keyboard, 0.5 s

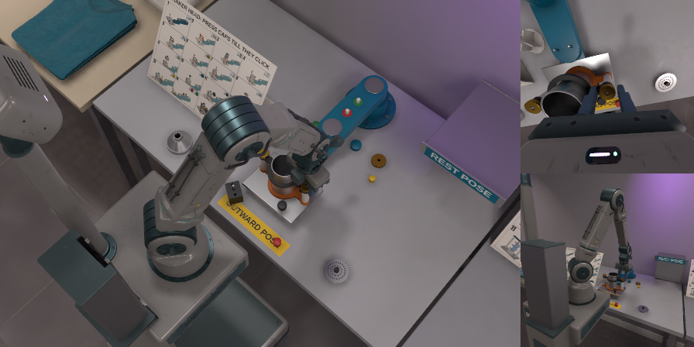R 84 1409 693, 0 100 0, 63 0 -77, 37. Base. Camera 1555, -2 89 46, 100 3 0

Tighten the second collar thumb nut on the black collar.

> a1 q56 j1
